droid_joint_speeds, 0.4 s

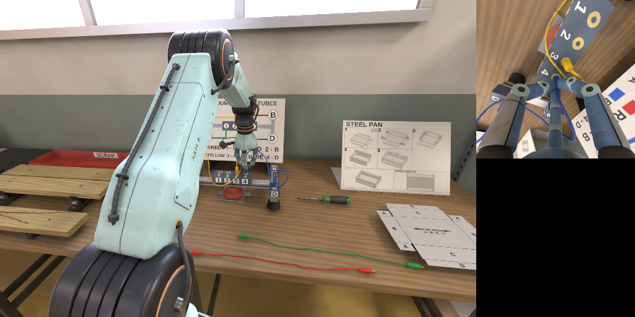R joints 7 41 78 1 54 -7, 602 -70 143, 5 0 -100, 100 0 5, 6, tips 0 -10 146, 11 6 146, -10 5 147. Torso joints 316. Base. Camera -146 -159 578, 87 14 -47, 14 -99 -3

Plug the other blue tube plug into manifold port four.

[0.00, 0.03, 0.01, 0.00, -0.04, 0.00, 1.00, 0.000, -0.002, 0.002, 0.003, 0.001, 0.003, -0.003, 0.001, 0.003, 0.000, 0.000, 0.000, 0.000]
